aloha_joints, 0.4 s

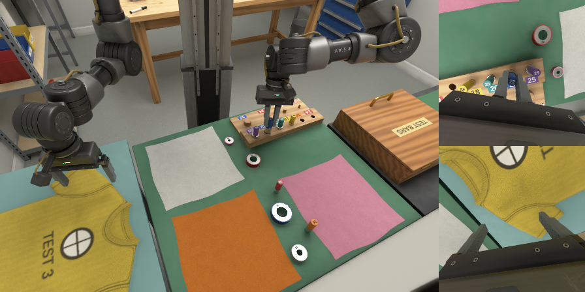R joints 2 0 18 100 -4 -102 -13, 409 -356 879, 0 0 -100, 0 -100 0, 110. L joints 34 30 -96 122 -83 -74 172, 241 182 873, 26 -4 -96, -13 -99 0, 16. Torso joints 945. Base. Camera 772 -69 1406, -64 10 -76, 12 99 2
[0.595, 0.526, -1.680, 2.130, -1.450, -1.300, 3.001, 0.15, 0.034, -0.006, 0.308, 1.748, -0.076, -1.780, -0.234, 1.00, 0.945, 0.000, 0.000, 0.000]

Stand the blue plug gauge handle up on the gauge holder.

[0.601, 0.541, -1.697, 2.125, -1.358, -1.302, 2.920, 0.10, 0.034, -0.006, 0.308, 1.748, -0.076, -1.780, -0.233, 1.00, 0.945, 0.000, 0.000, 0.000]
